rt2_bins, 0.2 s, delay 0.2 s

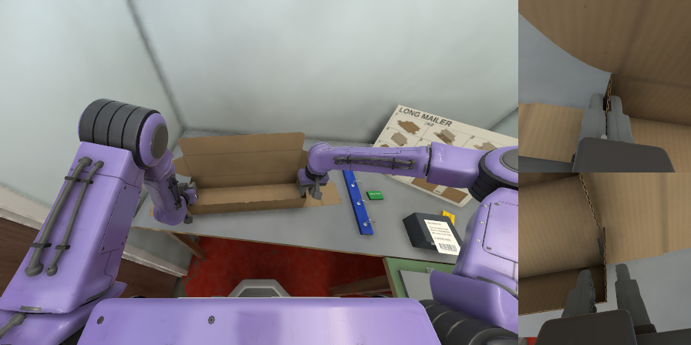R 479 -188 98, 4 0 -100, 7 -100 0, 24. L 526 287 63, 82 5 -57, 6 -100 -1, 6. Base. Head 0 53. Camera 123 -2 686, 61 0 -80, 0 -100 0

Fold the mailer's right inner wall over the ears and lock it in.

0 136 97 128 128 130 128 190 128 128 128 128 128 128 255 128 128 128 128 128
